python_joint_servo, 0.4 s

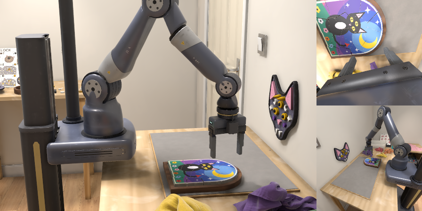R joints 29 43 90 0 47 -130, 455 -222 124, 0 0 -100, 98 18 0, 84. Torso joints 537. Base. Camera 89 -1400 611, 12 96 -26, 99 -13 -1
arm.servo_j([0.512, 0.752, 1.569, 0.001, 0.817, -2.268])
arm.gripper.move(0.084)
torso.move(0.537)
base.move(0.000, 0.000, 0.000)

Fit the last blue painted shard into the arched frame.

arm.servo_j([0.563, 0.558, 1.707, 0.001, 0.877, -2.319])
arm.gripper.move(0.110)
